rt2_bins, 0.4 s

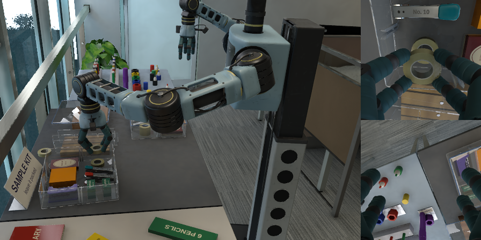R 271 -389 1061, 0 0 -100, 17 98 0, 90, tips 19 -53 131, 19 53 131, -19 53 131, -19 -53 131. L 547 169 874, -8 -1 -100, 96 28 -8, 24, tips 19 21 130, 19 -19 130, -19 -18 130, -19 21 130. Base. Camera 253 1159 1451, 2 -91 -42, -100 -4 4

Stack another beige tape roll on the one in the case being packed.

0 128 128 128 128 128 128 49 128 128 128 128 128 128 128 128 128 128 128 128 128 128 126 128 128 128 233 128 128 128 128 128 128 128 128 128 128 128 128 128 128 128
